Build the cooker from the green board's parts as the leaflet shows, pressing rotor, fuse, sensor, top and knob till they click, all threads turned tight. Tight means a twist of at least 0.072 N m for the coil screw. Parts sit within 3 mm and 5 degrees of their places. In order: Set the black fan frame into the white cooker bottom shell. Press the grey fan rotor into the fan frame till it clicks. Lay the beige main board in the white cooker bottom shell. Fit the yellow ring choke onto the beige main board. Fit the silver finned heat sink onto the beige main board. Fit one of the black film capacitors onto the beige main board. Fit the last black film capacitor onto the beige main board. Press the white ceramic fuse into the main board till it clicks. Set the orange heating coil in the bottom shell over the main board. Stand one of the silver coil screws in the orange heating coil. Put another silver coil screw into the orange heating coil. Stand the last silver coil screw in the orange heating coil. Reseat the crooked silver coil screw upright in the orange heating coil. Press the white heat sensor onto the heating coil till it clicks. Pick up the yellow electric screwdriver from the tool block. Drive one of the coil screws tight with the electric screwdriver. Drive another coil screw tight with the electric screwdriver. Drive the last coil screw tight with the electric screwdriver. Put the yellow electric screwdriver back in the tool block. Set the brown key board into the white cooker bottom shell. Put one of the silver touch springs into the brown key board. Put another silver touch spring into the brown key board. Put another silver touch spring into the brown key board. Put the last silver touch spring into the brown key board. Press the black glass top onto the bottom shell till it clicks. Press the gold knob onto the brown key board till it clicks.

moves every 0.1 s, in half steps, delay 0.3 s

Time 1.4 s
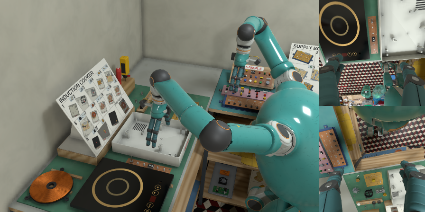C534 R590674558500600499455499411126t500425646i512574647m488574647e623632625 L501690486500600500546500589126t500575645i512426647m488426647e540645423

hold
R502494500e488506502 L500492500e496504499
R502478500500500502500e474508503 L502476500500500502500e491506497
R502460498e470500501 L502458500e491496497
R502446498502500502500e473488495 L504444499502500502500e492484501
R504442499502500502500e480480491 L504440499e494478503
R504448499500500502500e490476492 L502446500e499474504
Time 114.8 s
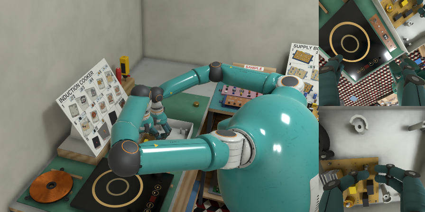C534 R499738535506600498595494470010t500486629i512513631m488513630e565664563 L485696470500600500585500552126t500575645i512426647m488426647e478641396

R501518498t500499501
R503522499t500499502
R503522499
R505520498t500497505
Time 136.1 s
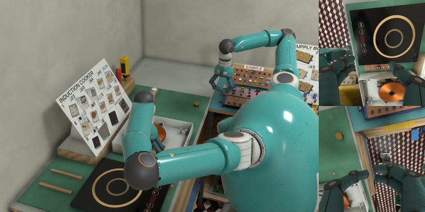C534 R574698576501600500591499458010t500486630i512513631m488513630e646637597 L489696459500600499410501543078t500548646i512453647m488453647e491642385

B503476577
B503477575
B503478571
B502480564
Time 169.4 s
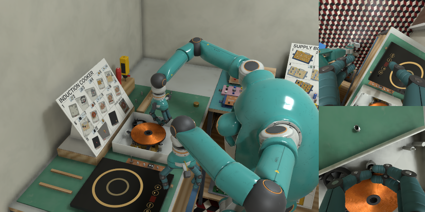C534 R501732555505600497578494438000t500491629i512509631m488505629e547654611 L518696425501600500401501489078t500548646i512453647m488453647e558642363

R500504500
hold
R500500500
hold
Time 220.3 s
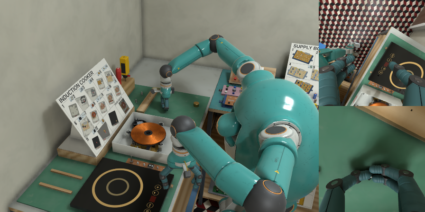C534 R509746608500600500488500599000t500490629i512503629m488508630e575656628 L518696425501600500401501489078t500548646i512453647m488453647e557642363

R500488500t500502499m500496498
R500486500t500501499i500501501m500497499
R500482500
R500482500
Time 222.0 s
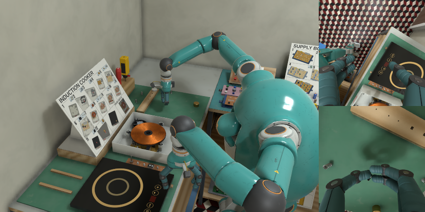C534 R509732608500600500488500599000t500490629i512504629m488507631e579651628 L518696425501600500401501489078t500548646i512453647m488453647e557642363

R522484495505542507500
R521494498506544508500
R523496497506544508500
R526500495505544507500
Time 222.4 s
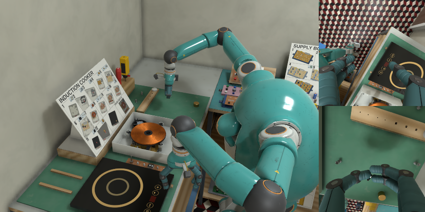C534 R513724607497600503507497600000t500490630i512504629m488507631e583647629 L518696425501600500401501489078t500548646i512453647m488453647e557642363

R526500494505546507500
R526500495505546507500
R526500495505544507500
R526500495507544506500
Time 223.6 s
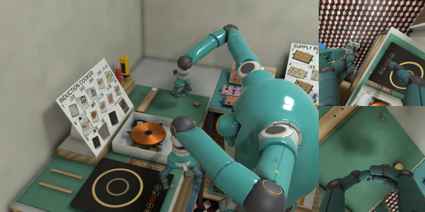C534 R529723605498597525588490547000t500490630i512504629m488507631e591644630 L518696425501600500401501489078t500548646i512453647m488453647e557642363

R517502499508546499500e479502496
R513500501511546500500
R513500499511544500500
R509500501507544497500
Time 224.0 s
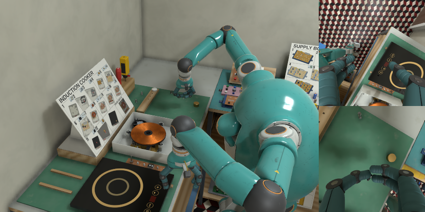C534 R534723604508595531598487515000t500489630i512504629m488507631e588645629 L518696425501600500401501489078t500548646i512453647m488453647e557642363

R504500505506546493500
R500500506507546491500t500502499
R498500505508544492500t500503498
R496500506506544493500
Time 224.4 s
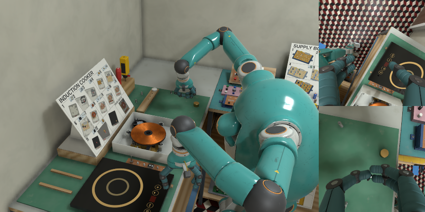C534 R537723604520592533597486481000t500489630i512504629m488507631e583646629 L518696425501600500401501489078t500548646i512453647m488453647e557642363

R492500508506544493500
R490502508506544493500
R491500510506544493500
R491500510505544491500
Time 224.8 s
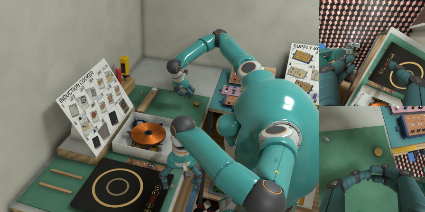C534 R536723606537589527582482445000t500490630i512504629m488507631e577650628 L518696425501600500401501489078t500548646i512453647m488453647e557642363

R491500510505544491500
R491502510505544491500
R491500510503544492500
R493500509501544491500
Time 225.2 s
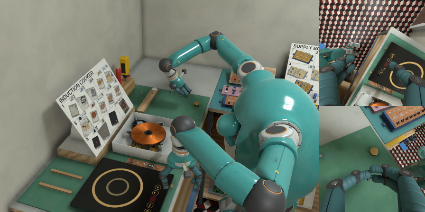C534 R535723607549586518562481424000t500490630i512504629m488507631e574652627 L518696425501600500401501489078t500548646i512453647m488453647e557642363

R494500511498544490500
R492500512498544490500
R491500510498544490500e492502497
R491500510498544490500
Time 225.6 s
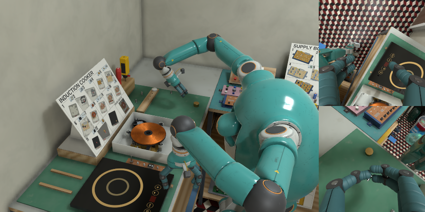C534 R534723609558582502532479408000t500490630i512504629m488507631e571654626 L518696425501600500401501489078t500548646i512453647m488453647e557642363

R490500513499546492500
R487500514499546492500
R484500513497544493500
R480502515496544491500
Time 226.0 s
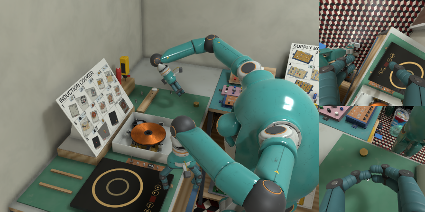C534 R532723611561577480498477403000t500490630i512504629m488507631e569656625 L518696425501600500401501489078t500548646i512453647m488453647e557643363

R478502516494544492500
R477500516493544494500
R477500516492540497500
R485500511495526498500
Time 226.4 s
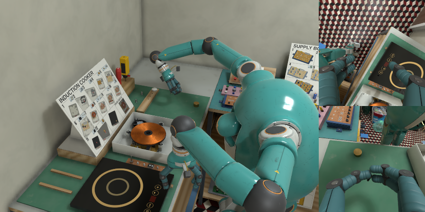C534 R528723613555572459465476410000t500490629i512504629m488507631e567659625 L518696425501600500401501489078t500548646i512453647m488453647e557642363

R493500505
hold
hold
R486500508497518497500
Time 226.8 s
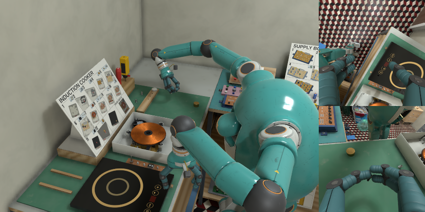C534 R524723616545569444443473422000t500490629i512504629m488507631e566662624 L518696425501600500401501489078t500548646i512453647m488453647e557642363

R472500516494536496500
R465502521491544495500
R464500522491544495500
R463500520491544495500
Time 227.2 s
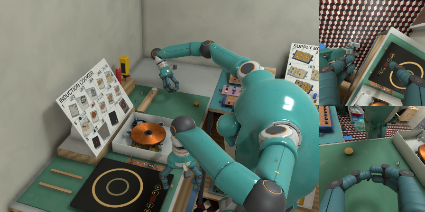C534 R521723617539567437434473430000t500490629i512504629m488507631e564664623 L518696425501600500401501489078t500548646i512453647m488453647e557642363

R463500520490546496500
R463502520490546498500
R464502522492544497500
R464500522491544499500
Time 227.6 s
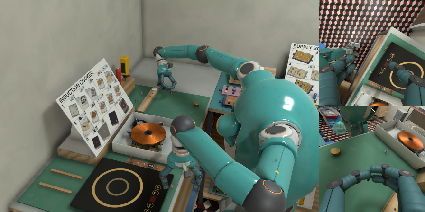C534 R512723621517561423414472458000t500490629i512504629m488507631e559671620 L518696425501600500401501489078t500548646i512453647m488453647e557642363

R462500518491544504500
R465500519491544504500
R465498519491546504500
R464498517491546504500
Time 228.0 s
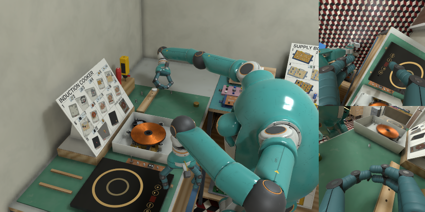C534 R504723625494556418405471486000t500490629i512504629m488507631e556675617 L518696425501600500401501489078t500548646i512453647m488453647e557642363

R466498517491544504500
R468502516491544504500
R470504512492546506500
R474504511492546506500
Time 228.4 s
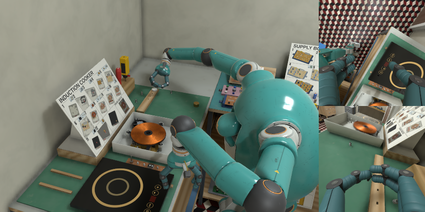C534 R496723628466550420407469520000t500490629i512504629m488507631e567674624 L518696425501600500401501489078t500548646i512453647m488453647e557642363

R478508509493542503500
R478518509494528502500
R476528510
R482538510500504500500
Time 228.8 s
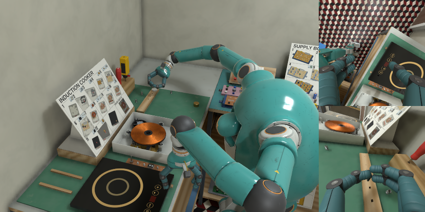C534 R489724632440544433420469551000t500490629i512504629m488507631e580670630 L518696425501600500401501489078t500548646i512453647m488453647e557642363

R492542506500502500500
R499536503
R502526499
R500514500
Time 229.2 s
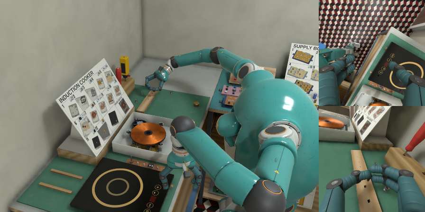C534 R485730634434542438425469559000t500490629i512504629m488507631e580674629 L518696425501600500401501489078t500548646i512453647m488453647e557643363

R500506500
R499502498
hold
R500500500
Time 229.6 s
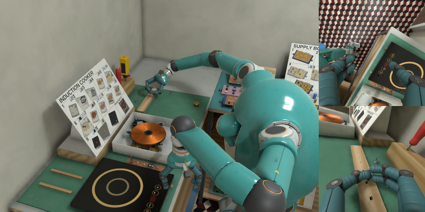C534 R485735634434542438425469559000t500490629i512504629m488507631e578678628 L518696425501600500401501489078t500548646i512453647m488453647e557642363

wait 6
R500502500
R497506499
R497508499
R497508499
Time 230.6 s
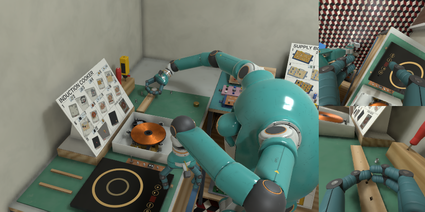C534 R485735633434542438425469559000t500490629i512504629m488507631e578678628 L518696425501600500401501489078t500548646i512453647m488453647e557642363

R498508501
R500508500
R500506500
R500504500
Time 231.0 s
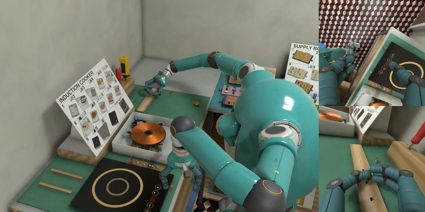C534 R485737633434542438425469559000t500490629i512504629m488507631e577680627 L518696425501600500401501489078t500548646i512453647m488453647e557642363

hold
hold
hold
R499500498
hold
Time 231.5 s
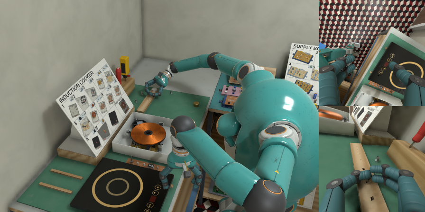C534 R485738633434542438425469559000t500490629i512504629m488507631e577681627 L518696425501600500401501489078t500548646i512453647m488453647e557642363

hold
R500502500
Rt500502500m500497498
R500504500
hold
R500502500
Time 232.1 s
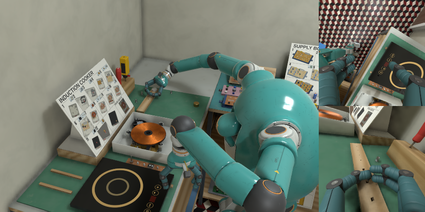C534 R485738633434542438425469559000t500490629i512504629m488507631e577681627 L518696425501600500401501489078t500548646i512453647m488453647e557642363

R500502500
hold
R501502502
R501502502
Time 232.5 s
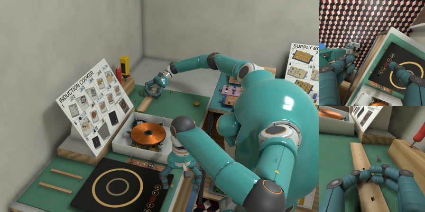C534 R485738633434542438425469559000t500490630i512504629m488506630e576681627 L518696425501600500401501489078t500548646i512453647m488453647e557642363

R500502500t500502498
R500502500m500498500
R500504500
R500500500i500499500m500499500
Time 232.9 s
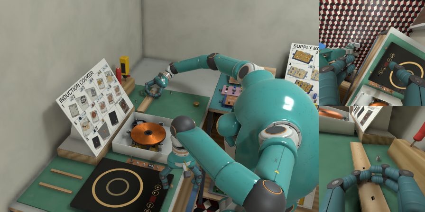C534 R485739633434542438425469559000t500491630i512504629m488506630e576682627 L518696425501600500401501489078t500548646i512453647m488453647e557642363

hold
hold
hold
Rt500501500
